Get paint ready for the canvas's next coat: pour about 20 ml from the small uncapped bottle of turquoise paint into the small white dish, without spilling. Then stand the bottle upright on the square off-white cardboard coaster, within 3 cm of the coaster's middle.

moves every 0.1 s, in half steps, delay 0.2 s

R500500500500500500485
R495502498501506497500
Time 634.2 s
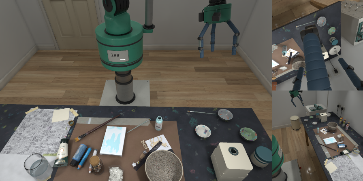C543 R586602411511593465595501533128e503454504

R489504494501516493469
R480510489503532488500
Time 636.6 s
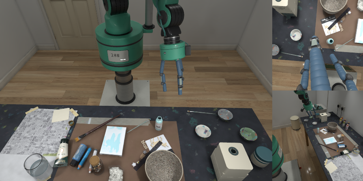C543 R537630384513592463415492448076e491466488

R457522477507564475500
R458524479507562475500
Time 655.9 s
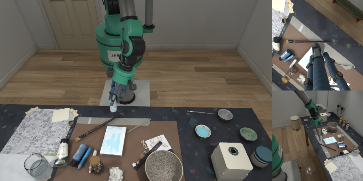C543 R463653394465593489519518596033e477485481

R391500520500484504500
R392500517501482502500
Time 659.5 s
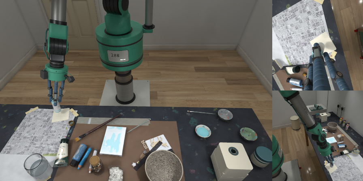C543 R390662403474592471464519591033e440484483

hold
hold
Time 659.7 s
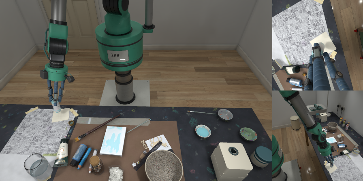C543 R390662403474592471464519591033e440484483

hold
hold
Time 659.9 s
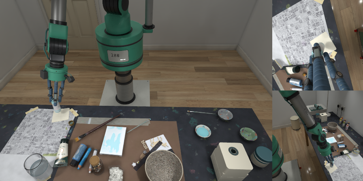C543 R390662403474592471464519591033e440484483

hold
R500500500
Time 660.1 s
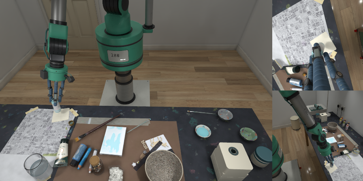C543 R390662403474592471464519591033e440484483

R501510497505500498500
R501522493508500494500
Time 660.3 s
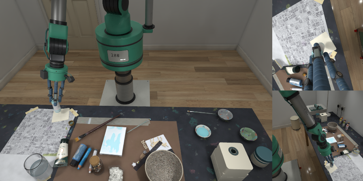C543 R390662403474592471464519591033e440484483

R501532493510500493500
R502532495510500493500
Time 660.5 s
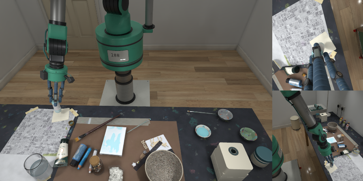C543 R390664402476594474464517592033e437484477

R502526495
R499520498
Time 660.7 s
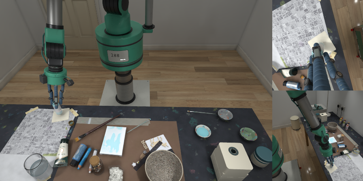C543 R390668401479595478465513593033e433484470

hold
R500500500
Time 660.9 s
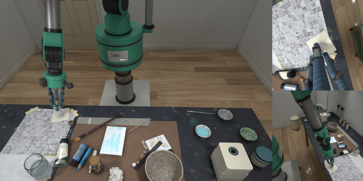C543 R390670402479595478465513593033e432485468

hold
hold
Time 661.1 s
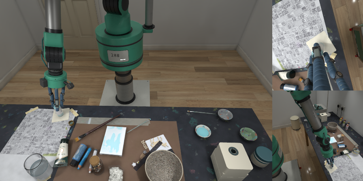C543 R390670401479595478465513593033e432485469

R500500500502500499531
hold
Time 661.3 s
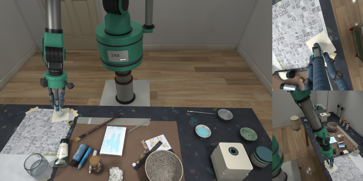C543 R390670401479595478465513593033e432486469

R500500500500500500500
hold
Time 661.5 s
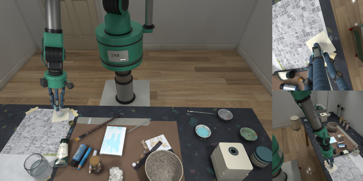C543 R390670401479596479465513593033e432485468

hold
hold
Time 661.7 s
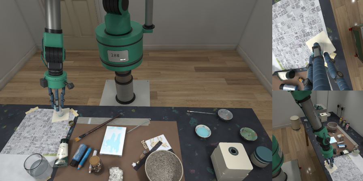C543 R390670402479595479465513593054e432485468

R500496500
R500484500
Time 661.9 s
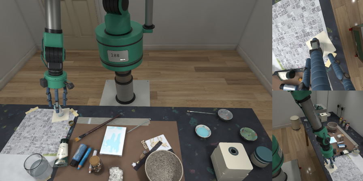C543 R390670401479595479465513593064e432485468

R501466502500500500508
R503444507498500501500
